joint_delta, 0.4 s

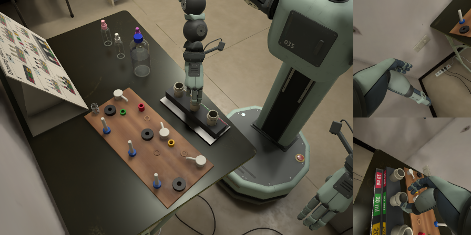R joints 139 54 36 137 31 7 -63, 402 -156 112, 1 0 -100, 70 71 1, 33, tips 13 16 104, 20 63 106, 6 62 105, -8 34 55. L joints 151 55 43 119 60 1 -32, 486 281 216, 0 0 -100, -100 0 0, 81, tips 13 10 103, 18 -89 104, 3 -89 105, -11 -90 102. Torso joints 631. Base. Camera 845 209 827, -39 -40 -83, -73 69 1

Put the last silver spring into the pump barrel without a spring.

R498531480391501418421501t500500500i500500499m500499500r500500500 L499499500499500500500500 B500500500
